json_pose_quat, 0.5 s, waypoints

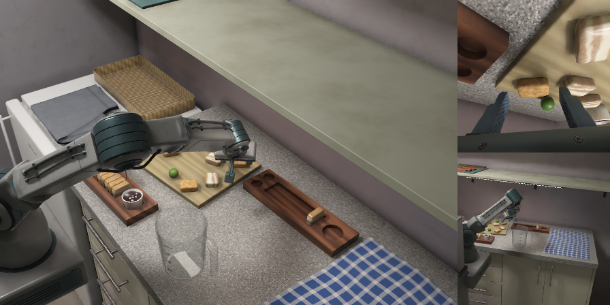R 670 -82 64, 41 46 -79, -75 66 -1, 64. Base. Camera -56 -1026 979, 48 65 -60, 81 -59 0
{"arm": {"position": [0.670, -0.082, 0.064], "rotation": [0.298, -0.390, 0.861, 0.129], "gripper": 0.064}, "base": [0.000, 0.000, 0.000]}

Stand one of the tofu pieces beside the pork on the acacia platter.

{"arm": {"position": [0.680, -0.071, 0.051], "rotation": [0.295, -0.391, 0.863, 0.127], "gripper": 0.059}}
